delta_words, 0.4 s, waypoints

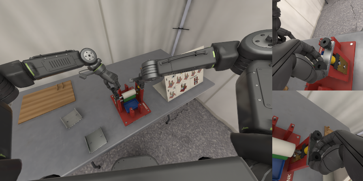R 34 406 380, 0 100 -2, -11 2 99, 18, tips 12 24 104, 20 54 105, 4 55 104, -8 35 48, -18 34 43. L -133 405 351, -1 100 0, -97 -1 26, 18, tips 15 -24 104, 20 -54 105, 5 -55 105, -8 -34 48, -18 -34 43. Base. Camera 1333, 0 77 64, 100 0 0

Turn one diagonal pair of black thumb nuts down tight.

R up 1 away 2 tipaway 1 cw 24 open 3t500498500i500502500m500502500r500499501l500499501 L right 1 near 1 tipnear 1 cw 21 open 3t501502500i500498500m500498500r501501501l500501501 B500500500
